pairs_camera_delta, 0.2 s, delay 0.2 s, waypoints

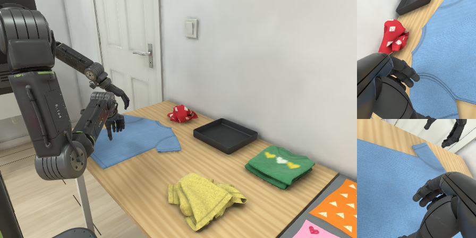R -267 59 1039, 1 91 42, 4 -42 91, 55, tips 13 5 105, 18 72 106, 3 73 105, -10 73 102, -23 74 92. L -296 -58 1255, 1 91 42, -100 1 0, 57, tips 12 -5 105, 18 -75 105, 3 -74 106, -10 -74 102, -23 -75 91. Base. Camera 1311, -1 -91 -42

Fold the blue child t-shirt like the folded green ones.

R: position x=-53 y=-8 z=+18 rotation rx=+0.0 ry=-11.1 rz=-4.6 grip=-7 thumb thumb_x=+0 thumb_y=+4 thumb_z=+0 index index_x=+0 index_y=-4 index_z=+0 middle middle_x=+0 middle_y=-5 middle_z=+0 ring ring_x=+0 ring_y=-5 ring_z=+0 little little_x=-1 little_y=-2 little_z=-1 | L: position x=+0 y=+2 z=+13 rotation rx=+0.0 ry=+9.1 rz=+4.2 grip=-6 thumb thumb_x=+0 thumb_y=-2 thumb_z=+0 index index_x=+0 index_y=+5 index_z=+0 middle middle_x=+0 middle_y=+5 middle_z=+0 ring ring_x=+0 ring_y=+5 ring_z=+0 little little_x=+0 little_y=+4 little_z=+0 | base forward=+0 left=+1 turn_left=+0.0
